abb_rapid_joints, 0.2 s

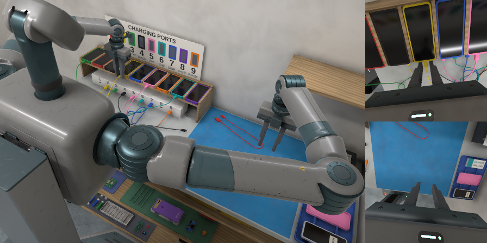R joints 96 77 -92 111 93 -93 35, 499 -489 1097, 0 0 -100, -1 -100 0, 40. L joints 90 42 -103 79 92 -77 36, 698 333 981, 0 0 -100, 0 -100 0, 23. Torso joints 809. Base. Camera -280 -501 1839, 66 31 -68, 47 -88 6
T_ROB_R: MoveAbsJ [96.4,76.9,-92.1,111.0,92.6,-93.4,34.5], vmax, fine, tool0;
T_ROB_R: g_MoveTo 39.8;
T_ROB_L: MoveAbsJ [89.6,42.0,-102.6,78.5,92.3,-77.3,36.3], vmax, fine, tool0;
T_ROB_L: g_MoveTo 22.8;
Set_torso [808.6];
Set_base [0.0,0.0,0.0];

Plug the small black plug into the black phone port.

T_ROB_R: MoveAbsJ [96.5,76.9,-92.1,111.1,92.6,-93.4,34.5], vmax, fine, tool0;
T_ROB_L: MoveAbsJ [91.3,43.2,-102.4,81.1,92.7,-78.7,37.6], vmax, fine, tool0;
Set_base [0.1,0.0,0.0];
